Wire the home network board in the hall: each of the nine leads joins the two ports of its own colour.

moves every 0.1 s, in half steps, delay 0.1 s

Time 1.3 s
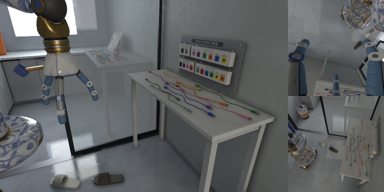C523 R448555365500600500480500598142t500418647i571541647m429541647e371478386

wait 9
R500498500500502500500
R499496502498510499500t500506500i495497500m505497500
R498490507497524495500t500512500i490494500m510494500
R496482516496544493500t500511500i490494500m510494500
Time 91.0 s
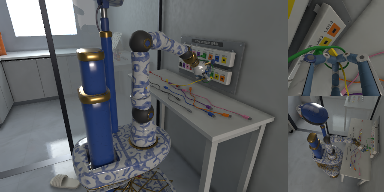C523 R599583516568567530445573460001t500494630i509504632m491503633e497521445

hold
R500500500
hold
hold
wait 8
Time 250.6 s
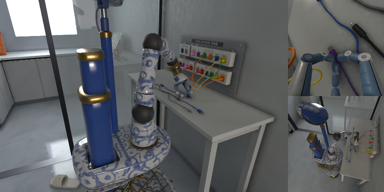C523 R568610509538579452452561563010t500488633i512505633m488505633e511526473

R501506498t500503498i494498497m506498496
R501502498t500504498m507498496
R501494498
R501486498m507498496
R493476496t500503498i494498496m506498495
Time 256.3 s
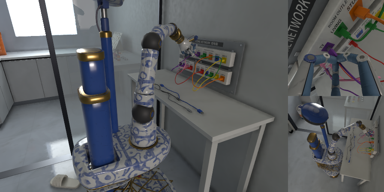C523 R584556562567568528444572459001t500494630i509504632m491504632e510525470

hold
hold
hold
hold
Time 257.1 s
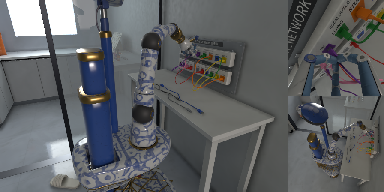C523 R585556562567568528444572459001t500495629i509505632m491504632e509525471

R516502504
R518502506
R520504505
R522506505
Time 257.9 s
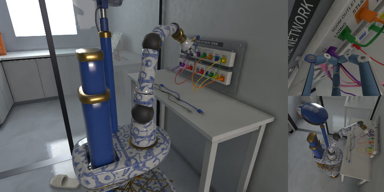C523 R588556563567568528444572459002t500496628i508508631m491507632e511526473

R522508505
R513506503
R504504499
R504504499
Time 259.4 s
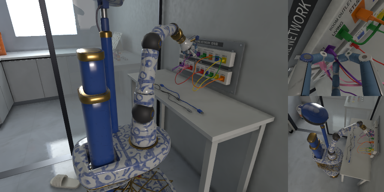C523 R586556562568568528444572460013t500485633i513507633m487507632e510525471

R422492462527518524500t500501500
R428498467534526535500t500503499
R444504473538532544500
R460510481539538548500
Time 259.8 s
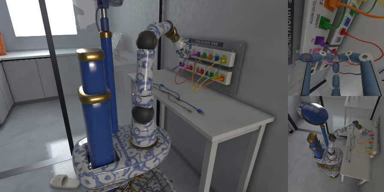C523 R571555555559574534426566485014t500485633i513507633m487507632e504522460

R471512485537540548500
R474514488533542549500
R474516488529542550500
R474520488527544551500
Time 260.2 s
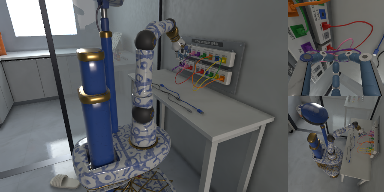C523 R564558552542582539409535524014t500485633i513507633m487507632e502522455

R475522490525546551500
R475524490523548550500
R473526492521548550500
R473530492519550551500
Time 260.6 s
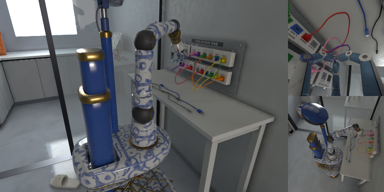C523 R558563550525587543418495558014t500485633i513507633m487507632e502522453

R473536492517550551500
R471542493515550552500
R470548495513550552500
R468556496512548555500
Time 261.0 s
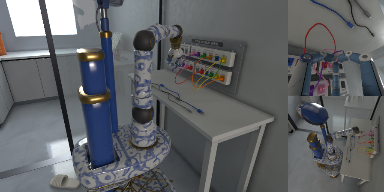C523 R551571549509587548454461580014t500485633i513507633m487507632e501521451

R466564496510546555500
R466568496506546556500
R466570496503546555500
R468568498500546556500
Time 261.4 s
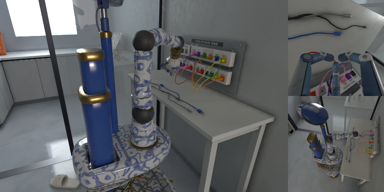C523 R544585548491584553503447585014t500485633i513507633m487507632e501521450

R471560499496544557500
R477546500492542551500
R485530500492536541500
R492518500493528529500
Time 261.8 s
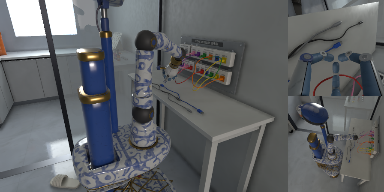C523 R537596548477580555549460578014t500485633i513507633m487507632e503522452

R498508500496518517500
R498502499498510509500
hold
R500500500
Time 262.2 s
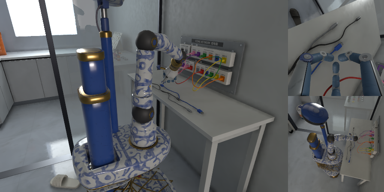C523 R537598548474579556562469572014t500485633i513507633m487507632e504522454

R502500500500500500500
hold
R500498500
R499500502
R496506509
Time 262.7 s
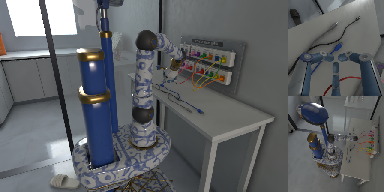C523 R537598548474579556562469572014t500485633i513507633m487507632e504522454

R492516517500502500500
R488524526
R487528530500502500500
R488526528
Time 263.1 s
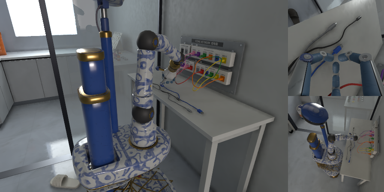C523 R535602552475579556563469571014t500485633i513507633m487508632e505522456

R490522519
R493520512
R496520509
R498518507
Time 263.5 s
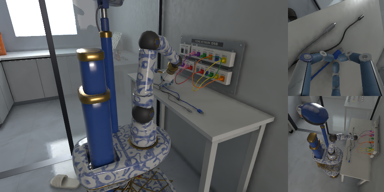C523 R533607556475579556563469571014t500485633i513507633m487507632e507522460

R499514504
R499508502
R499506504t500499500
hold
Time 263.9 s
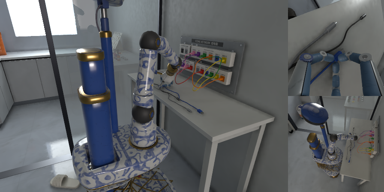C523 R533609557475579556563470571014t500486632i513507633m487507632e508523461

hold
R499506502t500502500i497499500m502499500
R499508502t500504501i495498500m504498500
Rt500504501
Rt500504501i496498500m504498500
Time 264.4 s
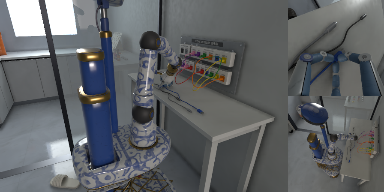C523 R533609557474579556563470571011t500487632i511506633m488507633e508523462

Rt500505500i496497500m504497500
Rt500502499i497498498m503498498
R501506504t500504497i494497496m506496496
R501502504t500505496i494497496
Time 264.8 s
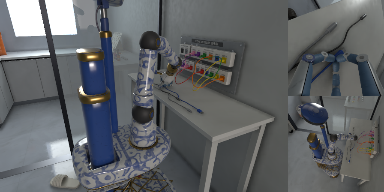C523 R532609557475579556563470571006t500489634i508505633m490506634e508523461

R501494504t500505497
R501486504m506496496
R500478502t500505497i496498498m506496495
R500472500m507495495
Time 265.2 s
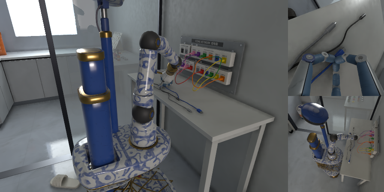C523 R533608558475579556563470571002t500490633i505503631m491506633e507523461

R500476500t500506496i495497497m508495494
R500482500
R500490500
hold
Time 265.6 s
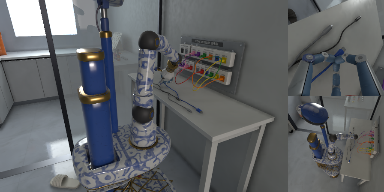C523 R533603558475579556563469571001t500490633i505503631m492506633e506522459

hold
hold
R501496496496506499500
R504490491489514497500
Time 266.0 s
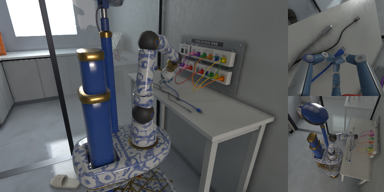C523 R533603558475579556563469571001t500490633i505503631m492506633e506522459

R507478478483528496500
R514470464478542495500
R519464446479554497500t500507496i494497496m508494493
R525462434484560500500t500508495i493496495m509493492
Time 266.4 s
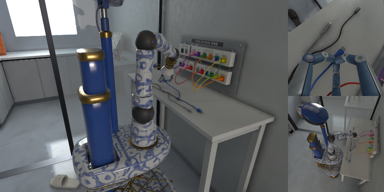C523 R535599553487585550575475561001t500490633i505503631m492506633e502522454

R528462423490566501500i492496494m511493491
R533464419496568499500t500509494i492495494m511492491e458506432
R538464422500568500500
R546466429502568500500
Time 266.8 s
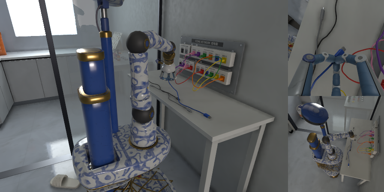C523 R541591537510589544595479522001t500490633i505503630m492506633e494522440

R556470443503568497500
R566472459507568494500
R585478485512562491500
R599486508515556486500
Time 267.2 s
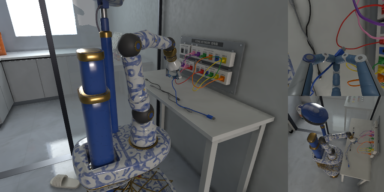C523 R553584525531587538594478473001t500490633i505503631m492506633e486523435

R607494531516546483500
R606498543518536481500
R596500546514526482500
R580502540511516487500
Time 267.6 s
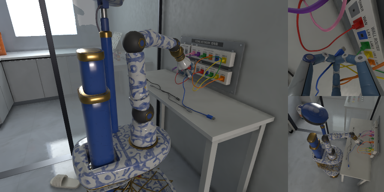C523 R576582529552579532576474440001t500490633i505503631m492506633e492522446

R559502529506508492500
R537502517503504495500
R519500510t500508495i493496495m510493492
R509500504t500507495i495497496m508494493
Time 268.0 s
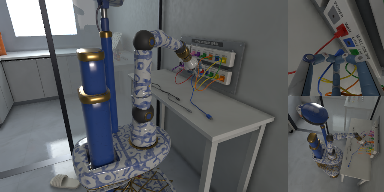C523 R589582536560574531569472433001t500490633i505503631m492506633e501522453

hold
hold
hold
hold
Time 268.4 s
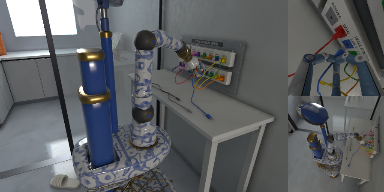C523 R590582536560573531569472433001t500491633i505503631m492506633e502522454

hold
R507500502503504503500
R514500505505506505500
R516500506503506505500
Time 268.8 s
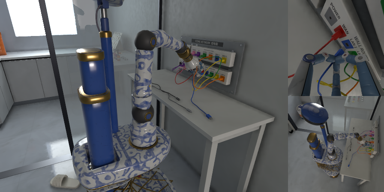C523 R591582537560574531568474431001t500491633i505503631m492506633e503522454

R516498506503504503500
R518500508
R516500506
R512500505
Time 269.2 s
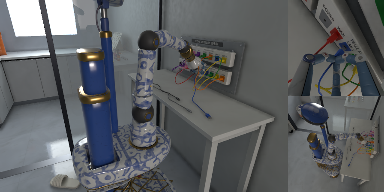C523 R595582538559574531567477429001t500491633i505503631m492506633e506522456

R507500502
Ri494496496m509493493
Rt500508495i493496495m510493492
Rt500509494i492495494m511492491
hold
R504500501
R507500502
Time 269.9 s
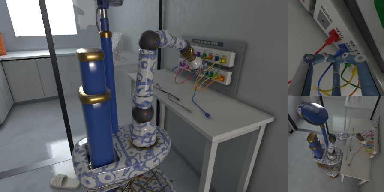C523 R596582539559574531567477429001t500491633i505503631m492506633e507522457

R511500503
R514500505
R514500505
R516502504
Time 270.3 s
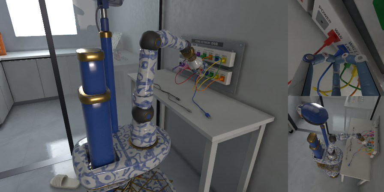C523 R597582539559574531567477429001t500490633i504503630m491506633e508522457

R516502506
R516502506
R518504506
R520504507
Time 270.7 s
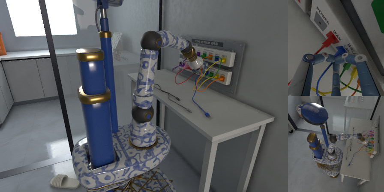C523 R598582540559574531567477429001t500490633i504502630m491505633e509523458

R525504508
hold
R522504507
R514502505
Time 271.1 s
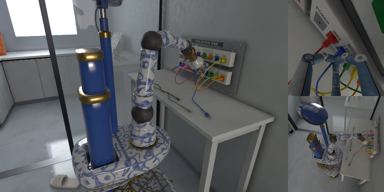C523 R598583540559574531567476430001t500489632i504502629m491505633e510523459

R504500501
R504500501
hold
hold
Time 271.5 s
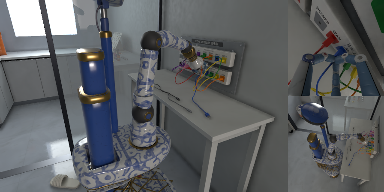C523 R598582540559574531567476429001t500490633i504502630m491505633e509523458

R504502501t500509494i493496495m511494491
R504502499t500504497i499500499m505497495
R502500500t500498499i506504502m498501498
R500500498t500496500i508505503m496502500
R485498491t500495500i508505503m495502500
R467496484i507504502
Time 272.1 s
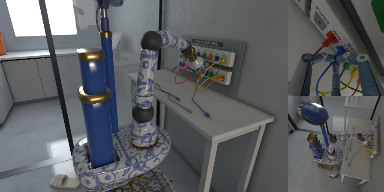C523 R598582539559574531567476429008t500487632i509505632m489506632e509522458

R439494470499502502500t500499500i503502501m499501500
R414494460499506502500i501500500
R397496452499514502500
R394502448497522503500
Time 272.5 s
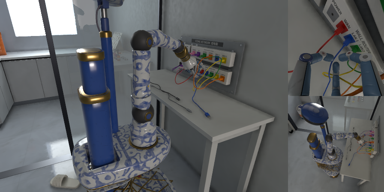C523 R583581532560575529565477427014t500485633i514508633m487508632e498521451

R403512442493534506500i499500500
R415524433492544510500e459506475
R440530416493552512500
R465532402495554512500
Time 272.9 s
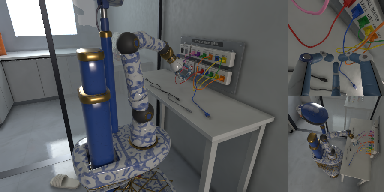C523 R564585518562578511545476414014t500485633i513508633m487508632e484523443

R492530393495552512500
R509528388496550509500
R523526385497550505500
R527522388496550501500
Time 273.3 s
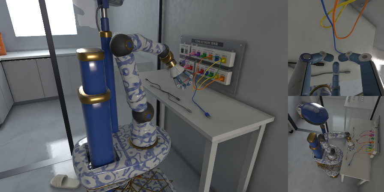C523 R563591495556582487513476404014t500485633i513508633m487508632e478524440

R534520388496550499500
R536520390496548499500
R535518402493542498500
R531514418491534498500
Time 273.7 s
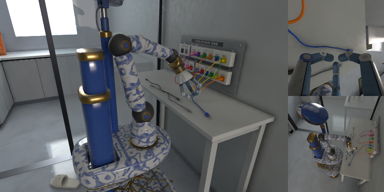C523 R570596471548581467479475406014t500485633i513508633m487508632e476525443

R523510443492522500500
R515508463494514500500
R509504479496508499500
hold
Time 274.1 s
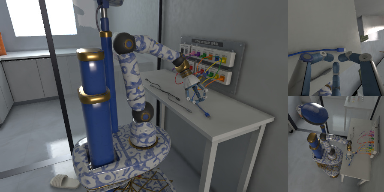C523 R574598460543579457465470411014t500485633i513508633m487508632e480523446

R501500498498500500500
hold
hold
R507506496500502500500t500496500i503502500m497502500
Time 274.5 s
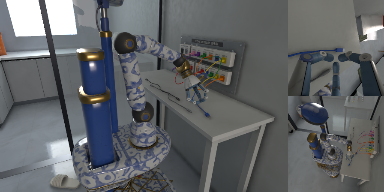C523 R574598459543579456465469412014t500485633i513508633m487508632e481523447

R515516494500506500500
R521524493500508500500t500497500
R523528492500508500500
R521528493500508500500m499500500
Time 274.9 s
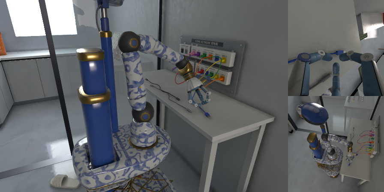C523 R577602458540579454461469413020t500482633i515509633m485509632e485522448

R517524496500506500500
R512522497500504500500
R510522498500504500500
R506520499
